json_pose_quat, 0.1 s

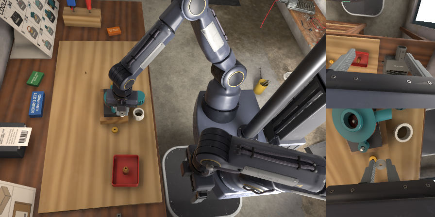R 481 -114 127, 1 0 -100, -100 9 -1, 24. L 296 217 299, 0 0 -100, 0 100 0, 110. Base. Camera 491 411 1013, -17 -51 -84, -99 12 12
{"right": {"position": [0.481, -0.114, 0.127], "rotation": [0.005, -0.674, 0.739, -0.002], "gripper": 0.024}, "left": {"position": [0.296, 0.217, 0.299], "rotation": [0.001, 0.000, -1.000, 0.000], "gripper": 0.110}, "base": [0.000, 0.000, 0.000]}

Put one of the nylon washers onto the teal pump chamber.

{"right": {"position": [0.505, -0.142, 0.141], "rotation": [0.005, -0.699, 0.715, -0.002], "gripper": 0.000}, "left": {"rotation": [0.001, 0.000, -1.000, -0.001]}}
